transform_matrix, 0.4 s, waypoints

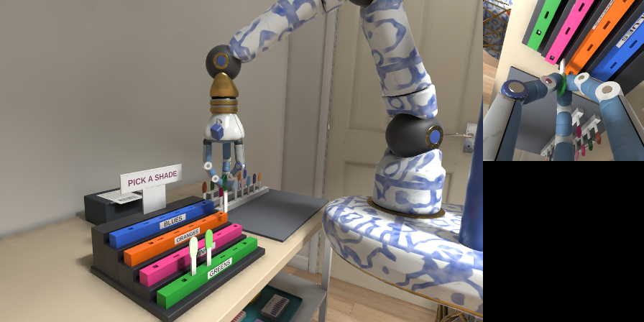R 399 251 164, -3 0 -100, 100 -4 -3, 0, tips 0 -9 146, 5 4 145, -6 5 144. Base. Camera 28 758 325, 53 -83 -18, -84 -55 3
matrix: 0.035 0.999 -0.031 0.399 0.999 -0.035 0.001 0.251 0.000 -0.031 -1.000 0.164; gripper: 0.000; thumb: 0.000 -0.009 0.146; index: 0.005 0.004 0.145; middle: -0.006 0.005 0.144
base: 0.000 0.000 0.000

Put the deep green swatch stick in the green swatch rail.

matrix: 0.052 0.998 -0.042 0.349 0.999 -0.052 0.008 0.324 0.006 -0.042 -0.999 0.133; gripper: 0.012; thumb: 0.000 0.010 0.134; index: -0.012 -0.011 0.130; middle: 0.013 -0.007 0.129
